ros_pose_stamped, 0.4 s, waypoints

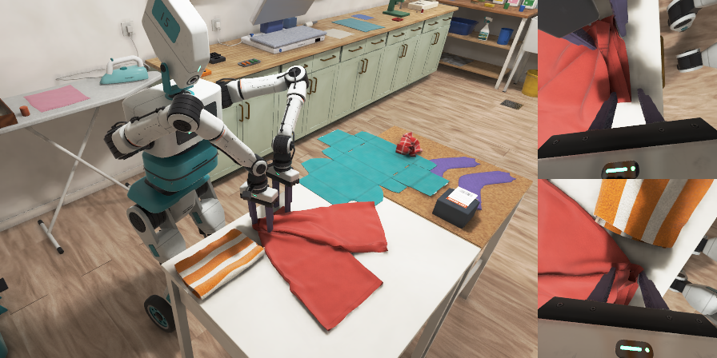R 444 -13 166, 11 3 -99, -99 -6 -11, 54. L 443 117 166, 12 -9 -99, -98 17 -13, 48. Base. Camera 1011 -835 1099, -45 67 -59, 82 57 3
right_pose: {position: {x: 0.4442, y: -0.0134, z: 0.1655}, orientation: {x: -0.727, y: 0.684, z: -0.030, w: 0.050}}
right_gripper: {position: 0.0540}
left_pose: {position: {x: 0.4431, y: 0.1166, z: 0.1661}, orientation: {x: -0.638, y: 0.766, z: -0.072, w: 0.016}}
left_gripper: {position: 0.0479}
base: {forward: 0.0000, left: 0.0000, turn_left: 0.000}

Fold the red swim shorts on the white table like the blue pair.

right_pose: {position: {x: 0.4492, y: -0.0131, z: 0.1628}, orientation: {x: -0.727, y: 0.684, z: -0.030, w: 0.051}}
right_gripper: {position: 0.0343}
left_pose: {position: {x: 0.4518, y: 0.1153, z: 0.1634}, orientation: {x: -0.638, y: 0.766, z: -0.074, w: 0.017}}
left_gripper: {position: 0.0239}
base: {forward: -0.0003, left: 0.0000, turn_left: 0.000}
